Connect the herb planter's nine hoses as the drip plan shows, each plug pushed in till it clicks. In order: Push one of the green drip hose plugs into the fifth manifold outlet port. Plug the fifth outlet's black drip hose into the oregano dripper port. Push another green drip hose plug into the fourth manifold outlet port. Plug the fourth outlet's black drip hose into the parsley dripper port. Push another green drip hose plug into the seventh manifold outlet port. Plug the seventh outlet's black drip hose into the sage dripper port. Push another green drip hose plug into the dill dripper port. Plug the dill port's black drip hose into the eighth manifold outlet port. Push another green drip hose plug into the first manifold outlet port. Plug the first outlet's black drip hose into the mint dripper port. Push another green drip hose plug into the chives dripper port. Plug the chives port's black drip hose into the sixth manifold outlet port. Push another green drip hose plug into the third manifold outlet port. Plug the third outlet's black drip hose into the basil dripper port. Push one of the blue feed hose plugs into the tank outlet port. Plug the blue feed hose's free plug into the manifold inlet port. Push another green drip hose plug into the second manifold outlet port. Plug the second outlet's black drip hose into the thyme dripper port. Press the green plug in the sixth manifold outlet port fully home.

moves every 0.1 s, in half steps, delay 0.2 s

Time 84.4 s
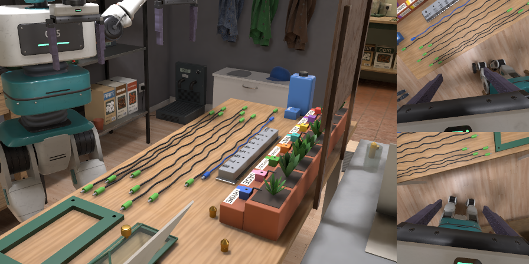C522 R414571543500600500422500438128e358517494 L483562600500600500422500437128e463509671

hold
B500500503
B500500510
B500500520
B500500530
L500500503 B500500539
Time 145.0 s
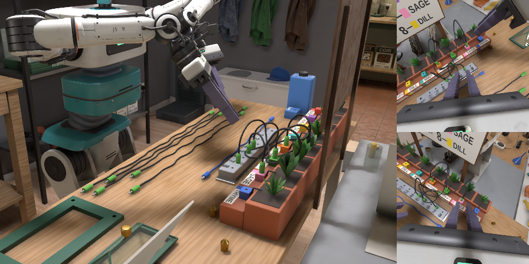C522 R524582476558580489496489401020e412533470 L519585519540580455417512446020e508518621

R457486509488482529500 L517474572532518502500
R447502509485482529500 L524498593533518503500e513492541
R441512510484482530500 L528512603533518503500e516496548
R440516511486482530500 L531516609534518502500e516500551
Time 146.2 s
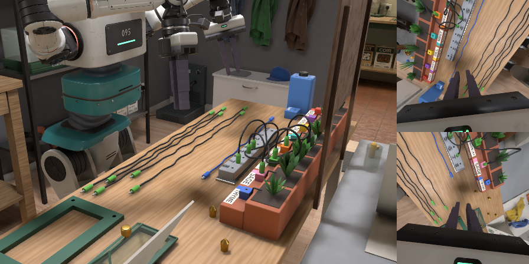C522 R490581481507596474548474416020e415524475 L533581577526596507404526498020e514517647

R451538507486482530500 L528536588533516503500e505514522
R459554506486484530500e525504507 L520552572533516503500
R471572505488484529500e535512507 L514574554532516502500
R476586504489484527500e543524506 L511588541530516501500
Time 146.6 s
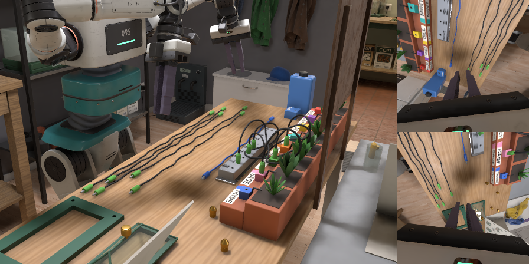C522 R478586483489592463564478426020e417523476 L539587599526593527404522517020e515519656

R479594504490484525500e551532510 L508594535529516502500
R481596505489484524500e556536513 L506594531529516502500
R483590505489484524500e559542516 L505590529527516501500
R485582503489486524500e556542519 L505582527527516501500
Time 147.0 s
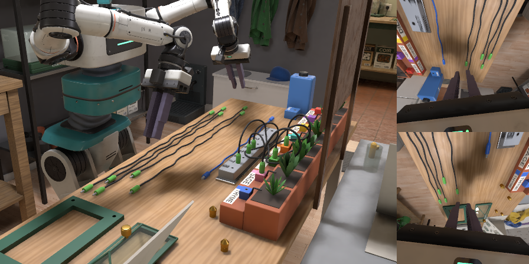C522 R472604484476585453576486437020e426528478 L541605610528585544407514533020e518526651

R485570503491488521500e550538521 L504570524524514501500
R488556503492488517500 L504556518519512502500
R493538502496492512500 L503538512512508501500
R496522502497494508500 L501522508507504501500
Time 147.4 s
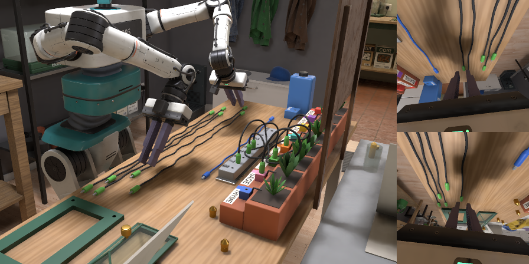C522 R468623485467575442584496446020e439537482 L542623616533575558411504546020e521536642

R499510502 L500508503
hold
L500500500500500500500
hold
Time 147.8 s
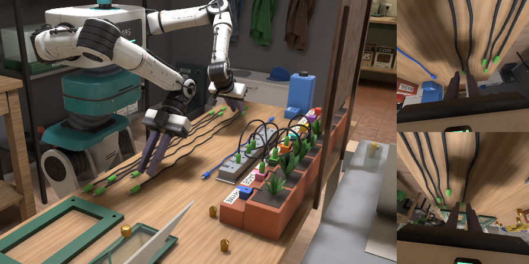C522 R467628485465570438587500450020e443541485 L543629618535571561413500549020e522540639

hold
R491506488 L507506513
R484510475502502501500 L516512525
R482512471 L519514530
R484514472 L519512528
